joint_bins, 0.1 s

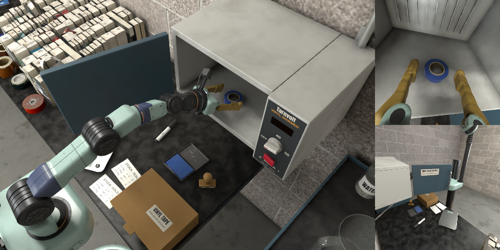R joints 5 62 44 -28 10 -150, 666 -74 1074, 88 -17 -44, -19 -98 0, 78. Torso joints 768. Camera 143 -479 1795, 39 46 -80, 73 -69 -3

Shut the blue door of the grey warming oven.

127 107 156 124 127 133 200 128
